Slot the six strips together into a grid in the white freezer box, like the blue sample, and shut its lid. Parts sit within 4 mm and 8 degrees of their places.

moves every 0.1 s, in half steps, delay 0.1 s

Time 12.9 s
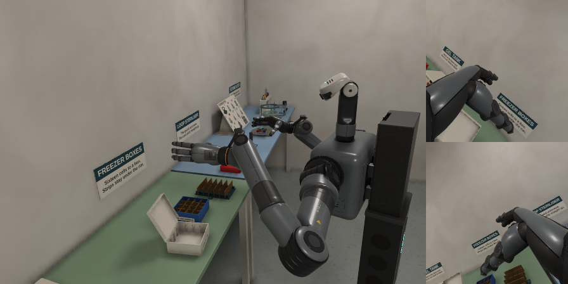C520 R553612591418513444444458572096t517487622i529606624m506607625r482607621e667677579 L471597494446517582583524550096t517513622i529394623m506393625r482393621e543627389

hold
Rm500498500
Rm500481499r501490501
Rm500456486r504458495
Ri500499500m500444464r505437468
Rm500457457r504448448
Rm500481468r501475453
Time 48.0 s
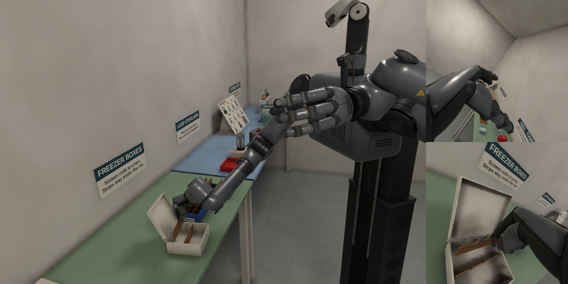C520 R456671495488599510448485584000t515540623i524550625m506545564r486543556e541615529 L526539372402517506510524597096t517513622i529394623m506393625r482393621e653569366

hold
R500506500500498500500
R501514502
R501514502500498500500t506514495i499486494
R502512499
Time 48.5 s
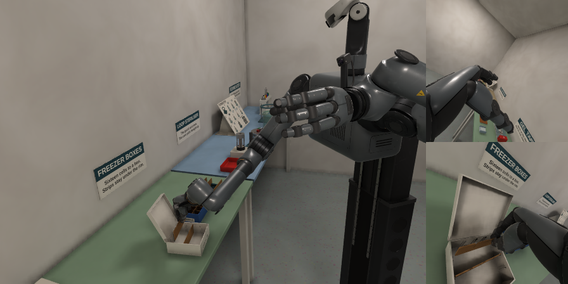C520 R456672495488599510447485584000t515540623i524550625m506545564r486543556e541615529 L526539372402517506510524597096t517513622i529394623m506393625r482393621e653569366

R501510497
R500506496
R499506498498500501500
R499508503497500502500
R500510504494500501500
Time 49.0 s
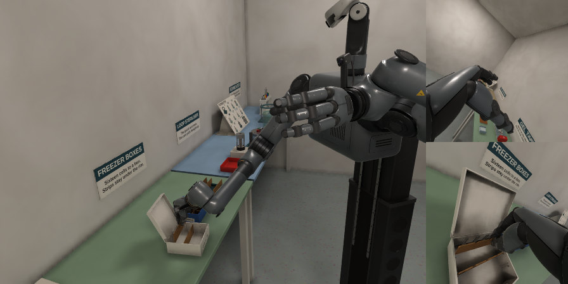C520 R456674494488599510447485583000t516540623i524551625m506545564r486543556e541615528 L526539372402517506510524597096t517513622i529394623m506393625r482393621e653569366

R502510503494500501500
R501510502494500501500
R499510503
R499508503
hold
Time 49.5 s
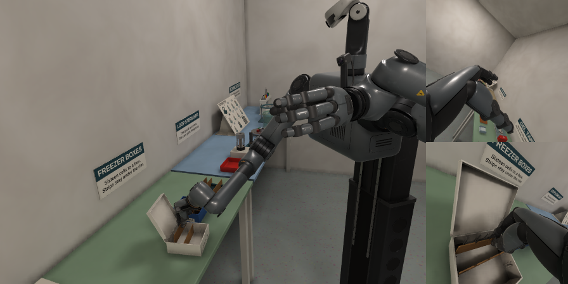C520 R456678495486599505447489584000t516540623i524551625m506545564r486543556e542617530 L526539372402517506510524597096t517513622i529394623m506393625r482393621e653569366

hold
hold
R502502499
R502504499503500501500
R500506500504498500500
R499508498
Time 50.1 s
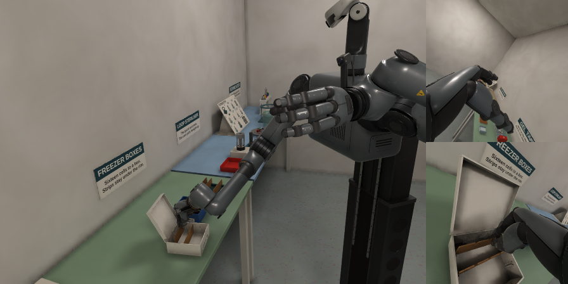C520 R456679495486599507446487583000t516540623i524551625m506545564r486543556e542617529 L526539372402517506510524597096t517513622i529394623m506393625r482393621e653569366

R500514500
R500518500
R500522500
R500522500
R500518500
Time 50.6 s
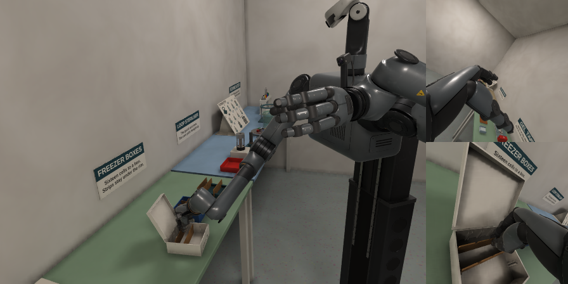C520 R456683495487599507446487583000t516540623i524551625m506545564r486543556e543616528 L526539372402517506510524597096t517513622i529394623m506393625r482393621e653569366

R500512500
R500506500
hold
hold
Rt502507498i499492497
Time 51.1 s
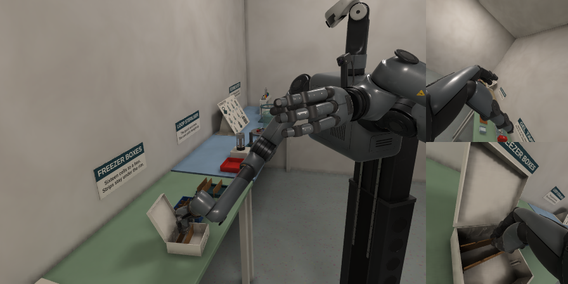C520 R456685495486599507446487583000t516540623i524551625m506545564r486543556e543616526 L526539372402517506510524597096t517513622i529394623m506393625r482393621e653569366

Rt499500500i500499500
Rt500499500i500501500
Rt501498500i500502500
Rt501498500i500502500
Rt501497500i500503500
Rt501494500i501507499m500499504r500499504
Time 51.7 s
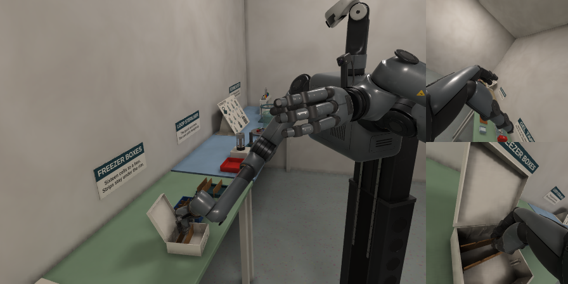C520 R456686495487599507446487583000t515538623i524553625m506545564r486543556e543616526 L526539372402517506510524597096t517513622i529394623m506393625r482393621e653569366

Rm500499507r500497506
Rt501497500m500498507r500497507
Rt501500500i500501500m500500506r500499506
Ri500500501m500500504r500500504
R500498500t500501500m500501503r500500503
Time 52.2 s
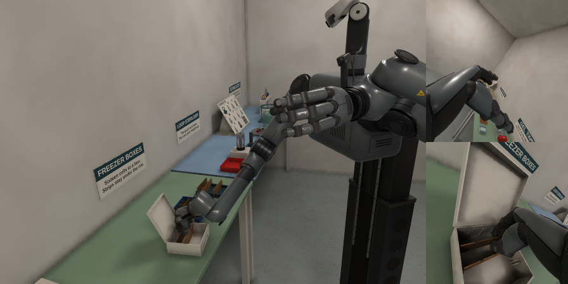C520 R456686495487599507446487583002t517533623i525560624m506543571r487540564e543616526 L526539372402517506510524597096t517513622i529394623m506393625r482393621e653569366

R500490500
R500478500
R505464501m500500501e496500521
R511450503
R516452523499500505500
